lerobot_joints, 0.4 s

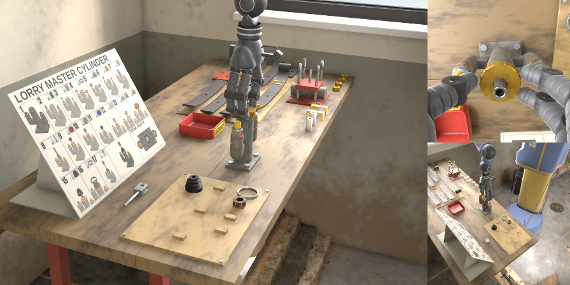R joints 115 33 -119 110 -70 14 101, 723 -168 155, -1 -2 -100, 45 89 -2, 50, tips 0 -37 177, 15 36 178, -15 35 178. Torso joints 683. Base. Camera 775 1106 629, 2 -91 -41, -100 -3 2
{"j1.pos": 114.7, "j2.pos": 33.3, "j3.pos": -118.8, "j4.pos": 110.4, "j5.pos": -70.4, "j6.pos": 14.0, "j7.pos": 101.1, "grip.pos": 33, "thumb_x.pos": 0.0, "thumb_y.pos": -37.1, "thumb_z.pos": 177.0, "index_x.pos": 15.2, "index_y.pos": 35.8, "index_z.pos": 178.2, "middle_x.pos": -15.2, "middle_y.pos": 35.5, "middle_z.pos": 178.4, "t1.pos": 683.5, "forward.pos": 0.0, "left.pos": 0.0, "turn_left.pos": 0.0}

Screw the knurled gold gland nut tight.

{"j1.pos": 116.6, "j2.pos": 32.3, "j3.pos": -121.6, "j4.pos": 110.5, "j5.pos": -68.1, "j6.pos": 14.9, "j7.pos": 57.9, "grip.pos": 33, "thumb_x.pos": 0.0, "thumb_y.pos": -36.9, "thumb_z.pos": 177.0, "index_x.pos": 15.2, "index_y.pos": 35.4, "index_z.pos": 178.1, "middle_x.pos": -15.2, "middle_y.pos": 35.7, "middle_z.pos": 178.4, "t1.pos": 684.2, "forward.pos": 0.0, "left.pos": 0.0, "turn_left.pos": 0.0}
